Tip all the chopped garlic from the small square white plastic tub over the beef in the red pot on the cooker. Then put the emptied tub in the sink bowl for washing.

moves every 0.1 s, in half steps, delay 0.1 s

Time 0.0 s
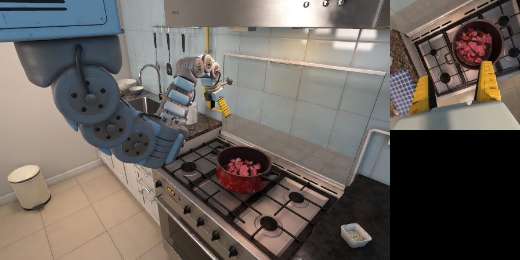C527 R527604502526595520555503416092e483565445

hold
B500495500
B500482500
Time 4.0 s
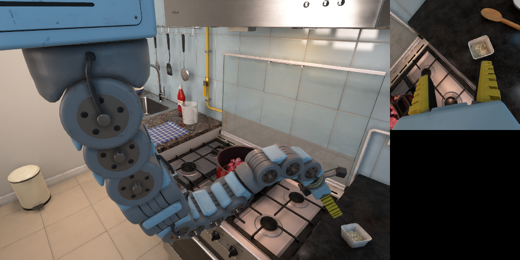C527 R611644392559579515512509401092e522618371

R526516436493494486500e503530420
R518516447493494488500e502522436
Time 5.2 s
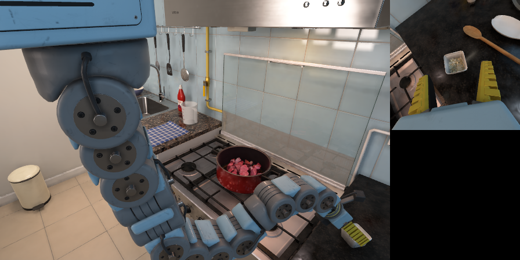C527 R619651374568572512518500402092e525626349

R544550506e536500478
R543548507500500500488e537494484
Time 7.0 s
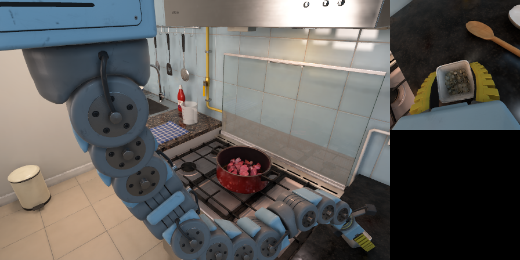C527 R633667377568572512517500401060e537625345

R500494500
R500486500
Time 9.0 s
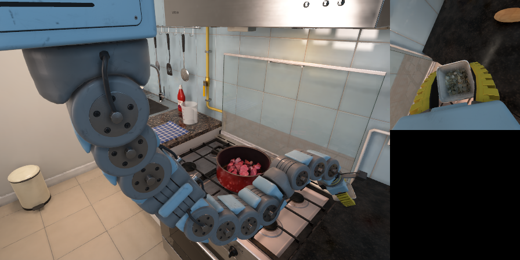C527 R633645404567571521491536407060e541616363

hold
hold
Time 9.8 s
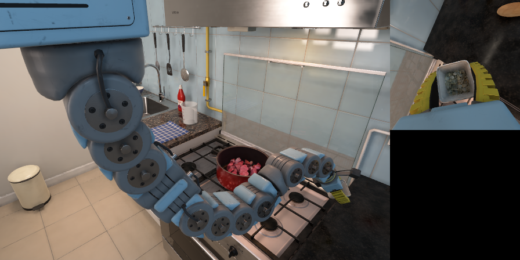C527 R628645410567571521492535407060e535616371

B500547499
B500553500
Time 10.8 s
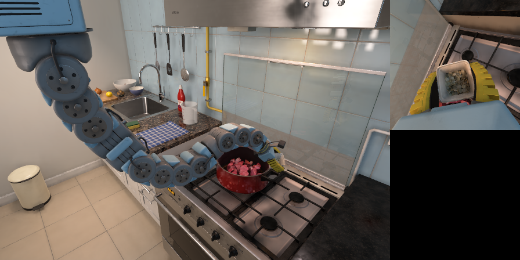C527 R585645459568571520491535407060e491616422

B500558499
B500552499
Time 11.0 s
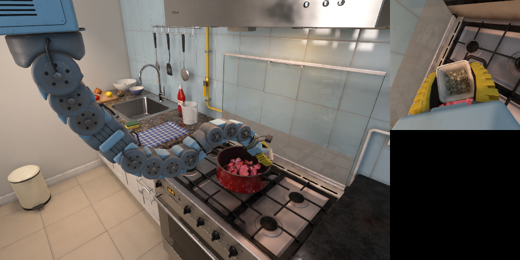C527 R578645467568571520491535407060e486616427

B499546499
B499539500
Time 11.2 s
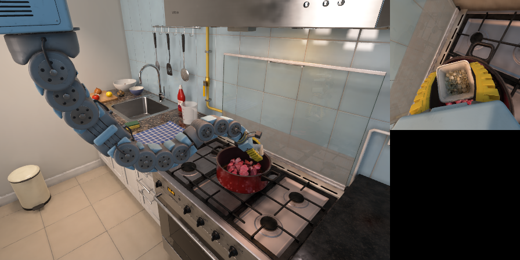C527 R569645478568571520491535407060e475616439

B500531500
B500523500
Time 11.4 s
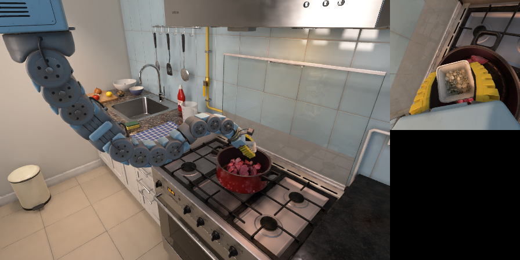C527 R564645482568571520491535407060e473616443

B500514500
hold
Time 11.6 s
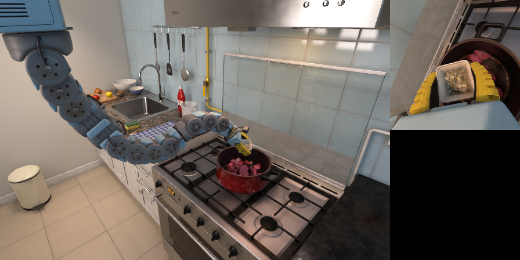C527 R561645487568571520490535407060e469616447

hold
hold
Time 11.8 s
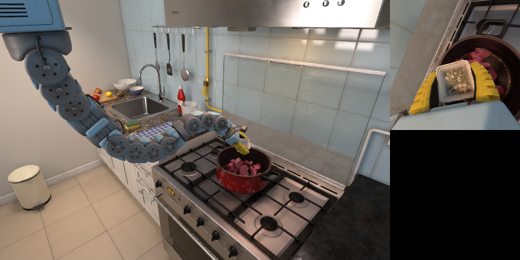C527 R560645488568571520491535407060e468616448

hold
hold
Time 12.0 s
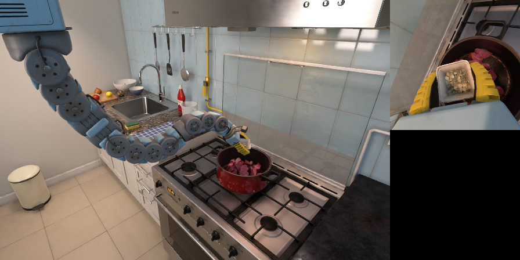C527 R560645487568571520491535407060e468616448

R499500502504504501500
R498500506509508501500
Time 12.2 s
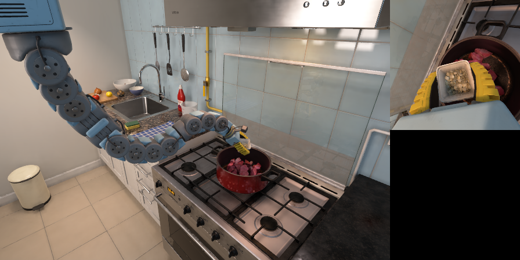C527 R560645487568571520489537408060e468616448

R498500511515514503500
R498500513523520505500
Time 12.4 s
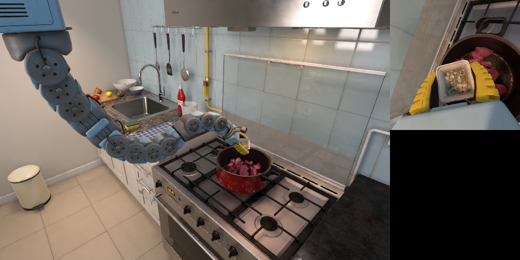C527 R560645488568570521486540409060e468616448

R499500516531528508500
R499500521537534510500
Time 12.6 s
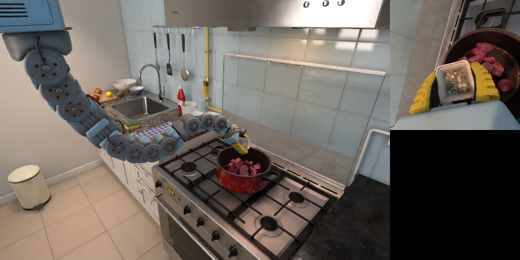C527 R560645490568570521477548415060e467616450

R499498521541540510500
R501500517544542510500
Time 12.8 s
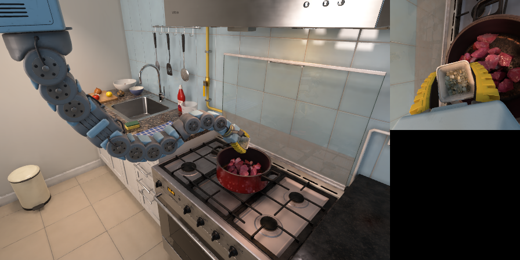C527 R560645492569569522464559428060e467616452

R506500513545540508500
R509500508543540507500
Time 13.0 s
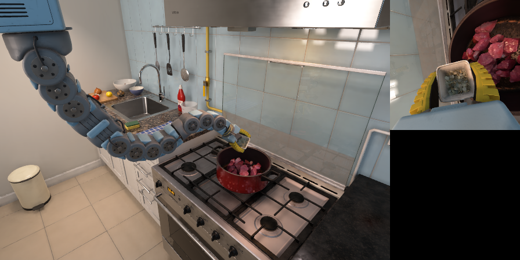C527 R560644494570567523449570451060e465617455

R510502507545540508500
R509502504545538508500
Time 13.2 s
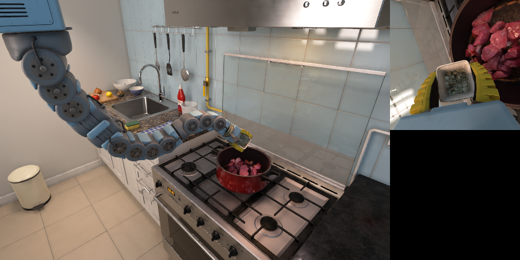C527 R561645495572566523440575473060e464617457

R511500502546538506500
R512498500546536506500
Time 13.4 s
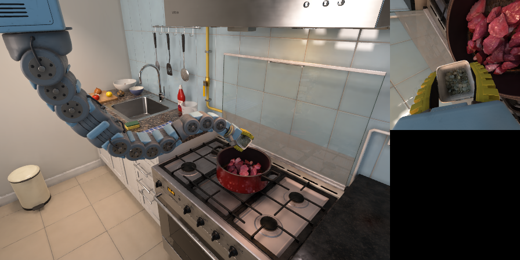C527 R562645495573564524436577489060e464617458

R511498498544534505500
R511498498546534503500
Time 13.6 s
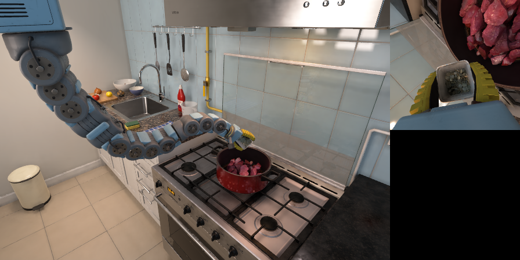C527 R564645495575561525435574517060e463618458

R511498498546532503500
R510500495544528502500
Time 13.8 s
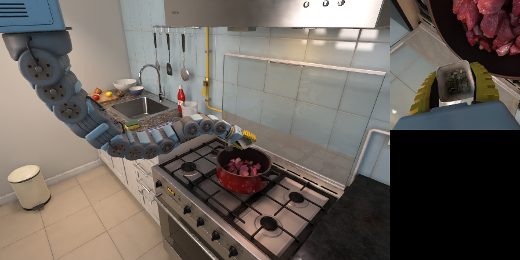C527 R565645495577558525436570533060e463618459

R512498493543526500500
R509500494542524499500
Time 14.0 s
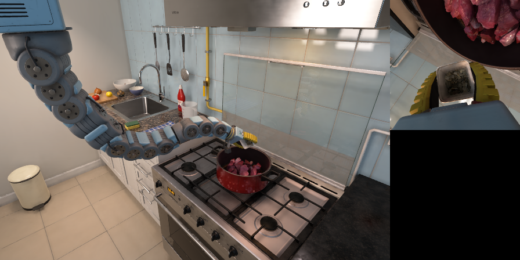C527 R566644494580554526441562551060e462619458

R509498494541522496500
R507498493540520493500
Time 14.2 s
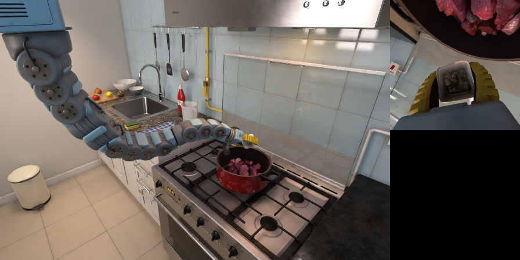C527 R567644494583548527448550569060e460621458

R507494493540518490500
R507494490540514490500
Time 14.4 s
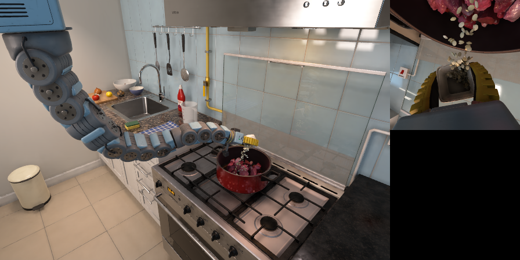C527 R568644493586543528453543577060e459622458

R507494490539512487500
R505492492537510484500
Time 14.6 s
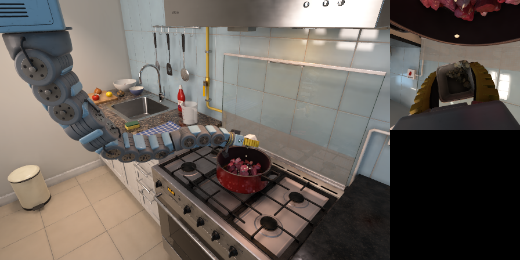C527 R569643492589535529459532585060e457624457

R504488493535508482500
R505482492535506480500
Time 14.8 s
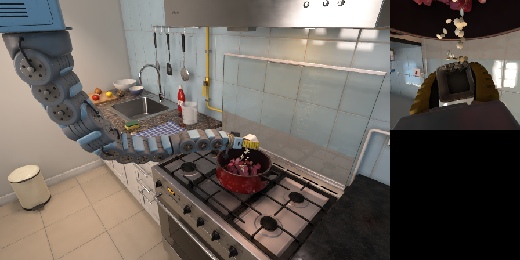C527 R569642491592523530465520592060e455627455

R505478492531504478500
R504478493528502480500
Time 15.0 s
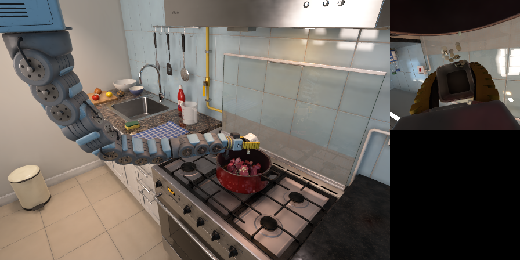C527 R570640490594514531468512594060e454628454

R503480495522502481500
R503484495518500483500
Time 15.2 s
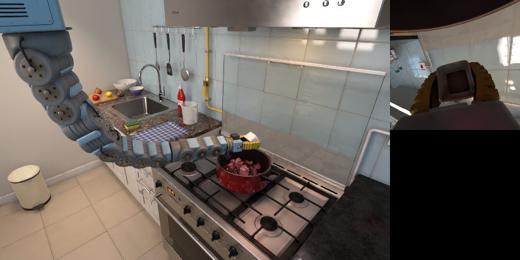C527 R570638489595504531469505595060e455631452

R502490497512500489500
R501492498504500493500
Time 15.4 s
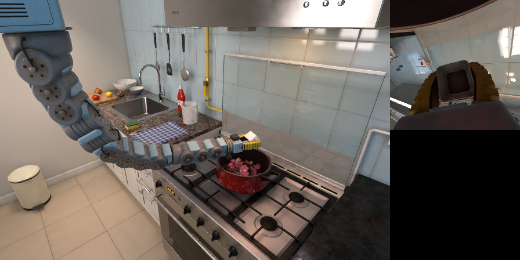C527 R571636489595497531469501595060e455633450

R499498502502500497500
hold
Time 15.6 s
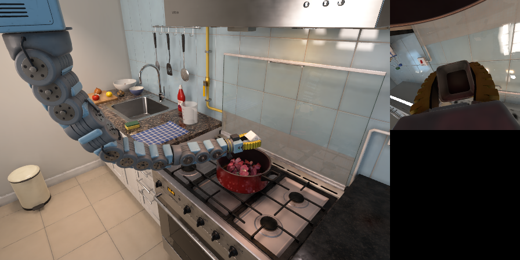C527 R571635489595495531469501595060e456633450

hold
R495498504494500501500
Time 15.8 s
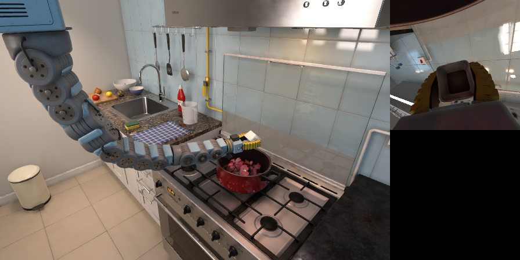C527 R571635489595494531469500595060e456633450

R489496510487498501500
R479492515478496500500
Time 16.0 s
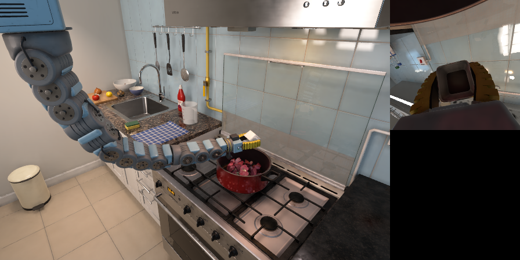C527 R570635489595496531469503595060e455633450

R472486517468494501500
R462482525457492500500
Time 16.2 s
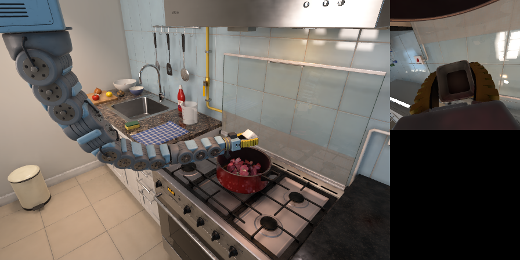C527 R566634492594501534466516593060e452634450

R453478531445488500500
R444478538437486502500e477490492
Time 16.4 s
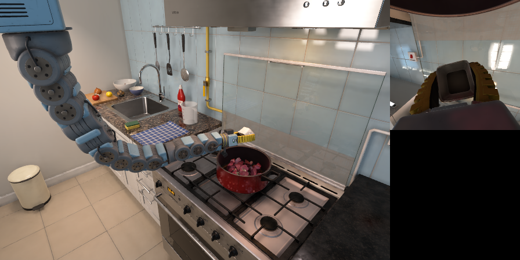C527 R561631495592508537462535586060e449633449

R439474542431482500500e486482493
R437472545427478498500
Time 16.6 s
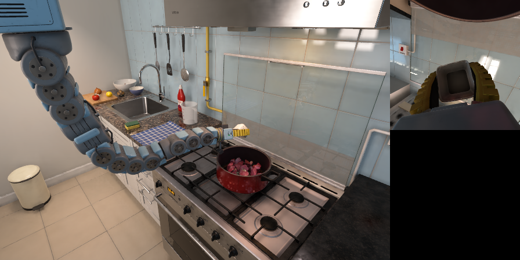C527 R556629498591516539458551576060e448633449

R436472544428474496500
R434472546430470497500
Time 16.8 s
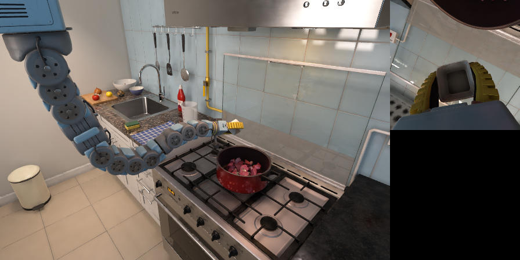C527 R547625505586528542452573548060e448628446

R436472544430466497500
R437474542430464497500
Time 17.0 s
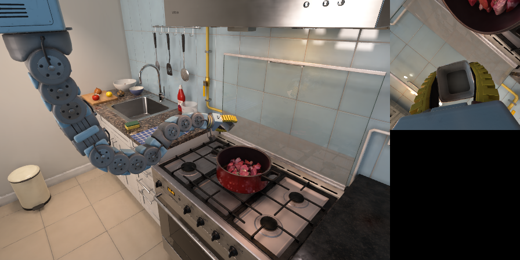C527 R541623508583536543450582528060e449626445

R437474542433460497500
R438476543436458496500
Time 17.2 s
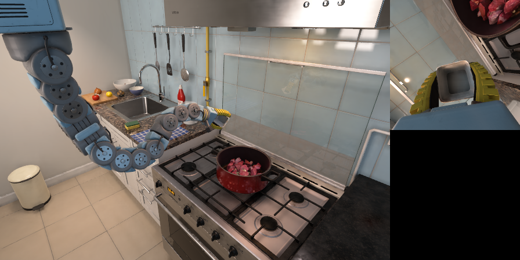C527 R532619514576548544450586491060e455616444

R439474542438456496500
R439474542439452494500
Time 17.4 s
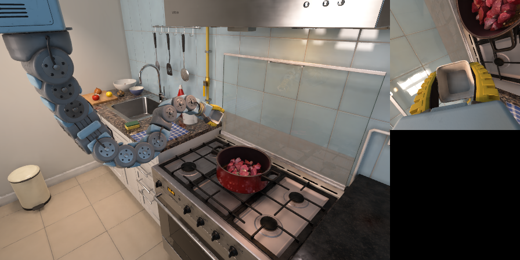C527 R526617518571554544455584470060e456612444

R439476542441450492500
R437480542444448490500
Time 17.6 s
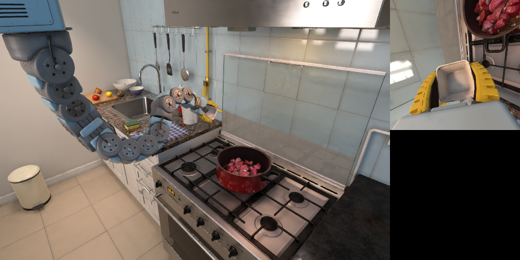C527 R519614523565562544466575444060e460605447

R437482542449446486500
R438484543453446481500
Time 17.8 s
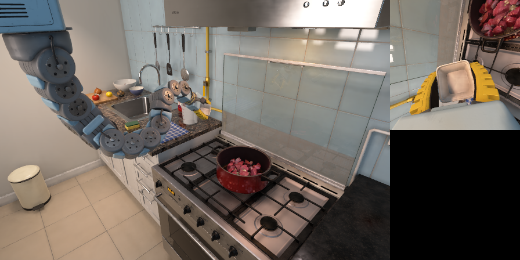C527 R512612527560568543483563424060e461598451

R437488545456444476500
R436492544460442474500
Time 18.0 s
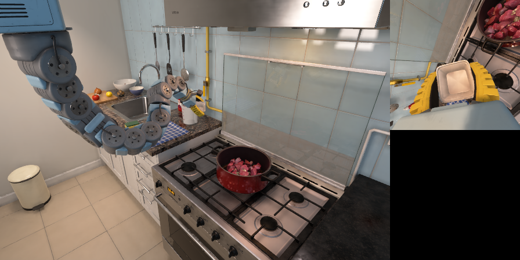C527 R503610533556571543511545411060e461591456

R435496541463442473500
R442498538466448475500
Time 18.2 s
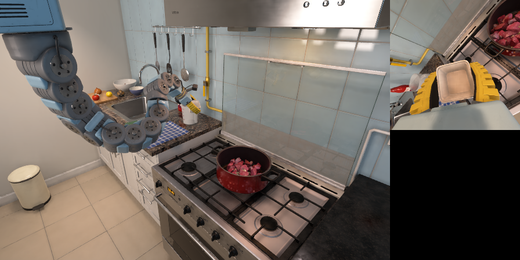C527 R497609537555571544530533410060e460590457

R449498534470454476500e485488523
R458498528477462480500e485500523
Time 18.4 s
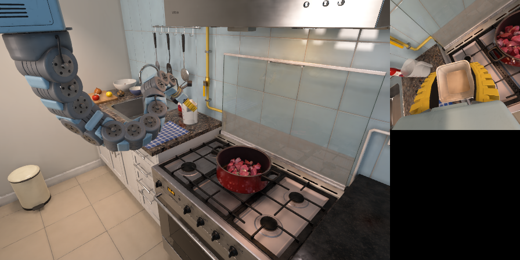C527 R491609541553572545549517415060e459587459

R467500521483470486500e487508520
R479500515487480491500e490504515
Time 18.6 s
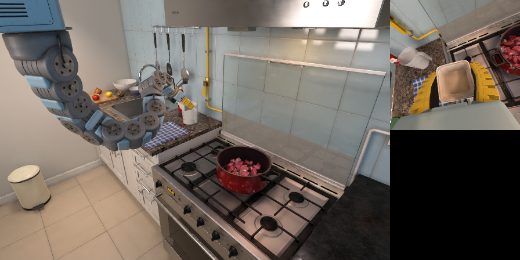C527 R486609544551572547564505423060e456587463

R486500510492488495500
R494500506498494496500
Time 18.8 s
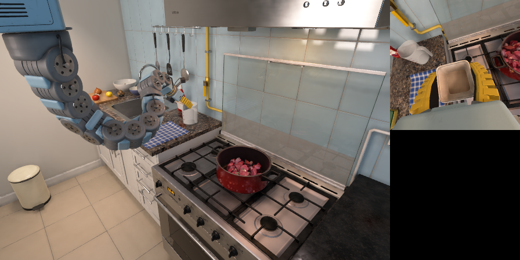C527 R484609545551572547567501426060e456587464

hold
hold
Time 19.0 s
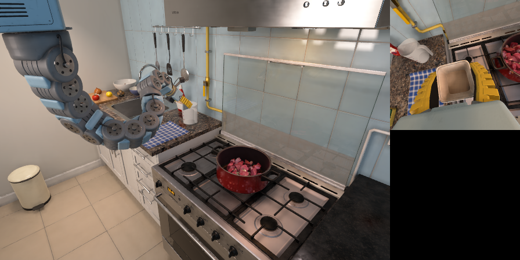C527 R484609546551572547568500427060e456587464

hold
hold
B500503500
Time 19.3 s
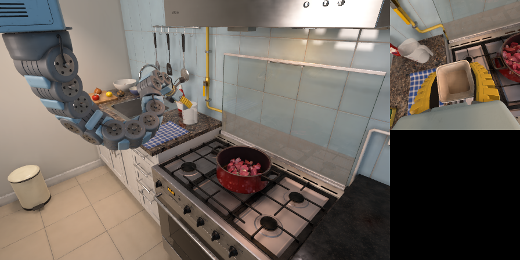C527 R484609546551572547568500427060e456587464

B500508500
B500515500
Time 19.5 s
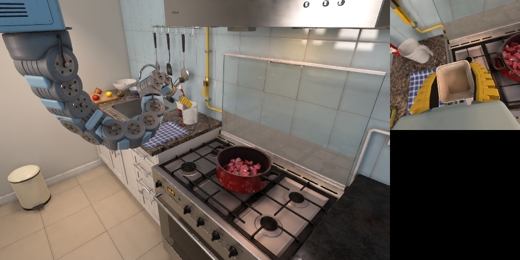C527 R483609546551572547568500427060e455587464

B500521500
B499527500
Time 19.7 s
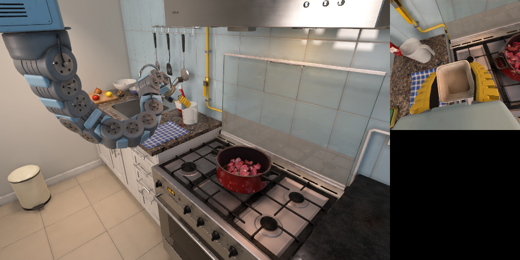C527 R480609550551572547568500427060e452587468

B499533500
B500539500
